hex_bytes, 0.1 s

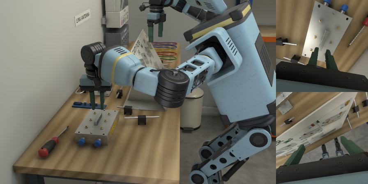R 85 334 1401, 0 100 0, 43 0 90, 110. L -155 494 973, 0 100 2, -100 0 3, 22. Base. Camera 1468, 0 41 91, 100 1 0

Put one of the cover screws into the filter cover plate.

8008008008008008000007057E581680280A630CBB800800800
